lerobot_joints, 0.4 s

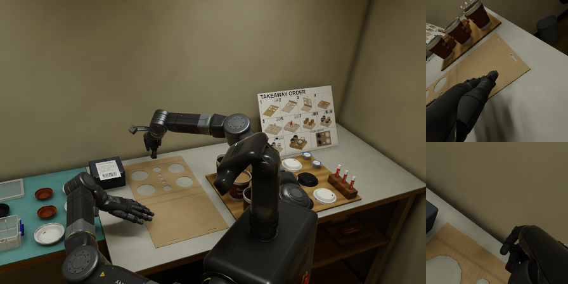R joints 113 35 -121 55 86 -60 57, 693 -386 72, -6 4 -100, 83 -55 -7, 30, tips 16 16 107, 16 78 108, 6 43 74, -10 40 66, -22 39 60. L joints 85 4 -70 50 107 -92 -78, 524 -39 24, -5 -1 -100, 55 83 -4, 29, tips 56 -104 75, 27 -141 101, 5 -154 102, -18 -145 97, -40 -123 85. Torso joints 223. Base. Camera -162 614 933, 42 -75 -51, -85 -53 7
{"right_j1.pos": 112.8, "right_j2.pos": 35.4, "right_j3.pos": -121.5, "right_j4.pos": 54.6, "right_j5.pos": 85.9, "right_j6.pos": -59.8, "right_j7.pos": 56.7, "right_grip.pos": 31, "right_thumb_x.pos": 16.4, "right_thumb_y.pos": 16.0, "right_thumb_z.pos": 107.0, "right_index_x.pos": 16.1, "right_index_y.pos": 78.1, "right_index_z.pos": 107.9, "right_middle_x.pos": 5.9, "right_middle_y.pos": 43.5, "right_middle_z.pos": 74.0, "right_ring_x.pos": -10.0, "right_ring_y.pos": 40.2, "right_ring_z.pos": 65.9, "right_little_x.pos": -21.8, "right_little_y.pos": 38.9, "right_little_z.pos": 59.5, "left_j1.pos": 84.6, "left_j2.pos": 4.4, "left_j3.pos": -69.6, "left_j4.pos": 49.7, "left_j5.pos": 107.2, "left_j6.pos": -91.6, "left_j7.pos": -78.3, "left_grip.pos": 30, "left_thumb_x.pos": 55.9, "left_thumb_y.pos": -103.6, "left_thumb_z.pos": 74.9, "left_index_x.pos": 26.6, "left_index_y.pos": -140.7, "left_index_z.pos": 100.5, "left_middle_x.pos": 4.6, "left_middle_y.pos": -153.7, "left_middle_z.pos": 101.6, "left_ring_x.pos": -17.9, "left_ring_y.pos": -144.6, "left_ring_z.pos": 97.4, "left_little_x.pos": -40.4, "left_little_y.pos": -122.6, "left_little_z.pos": 84.9, "t1.pos": 222.6, "forward.pos": 0.0, "left.pos": 0.0, "turn_left.pos": 0.0}

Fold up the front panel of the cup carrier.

{"right_j1.pos": 112.8, "right_j2.pos": 35.5, "right_j3.pos": -121.5, "right_j4.pos": 54.6, "right_j5.pos": 85.9, "right_j6.pos": -59.8, "right_j7.pos": 56.7, "right_grip.pos": 31, "right_thumb_x.pos": 16.1, "right_thumb_y.pos": 16.2, "right_thumb_z.pos": 106.8, "right_index_x.pos": 15.9, "right_index_y.pos": 77.5, "right_index_z.pos": 107.7, "right_middle_x.pos": 5.8, "right_middle_y.pos": 43.4, "right_middle_z.pos": 73.6, "right_ring_x.pos": -10.1, "right_ring_y.pos": 39.6, "right_ring_z.pos": 65.9, "right_little_x.pos": -21.0, "right_little_y.pos": 38.9, "right_little_z.pos": 59.1, "left_j1.pos": 80.7, "left_j2.pos": 3.6, "left_j3.pos": -70.2, "left_j4.pos": 47.1, "left_j5.pos": 104.8, "left_j6.pos": -89.4, "left_j7.pos": -82.1, "left_grip.pos": 29, "left_thumb_x.pos": 55.3, "left_thumb_y.pos": -104.0, "left_thumb_z.pos": 74.6, "left_index_x.pos": 27.0, "left_index_y.pos": -143.4, "left_index_z.pos": 97.0, "left_middle_x.pos": 4.9, "left_middle_y.pos": -153.1, "left_middle_z.pos": 102.0, "left_ring_x.pos": -18.0, "left_ring_y.pos": -144.7, "left_ring_z.pos": 97.3, "left_little_x.pos": -40.5, "left_little_y.pos": -122.6, "left_little_z.pos": 84.8, "t1.pos": 222.6, "forward.pos": 0.0, "left.pos": 0.0, "turn_left.pos": 0.0}
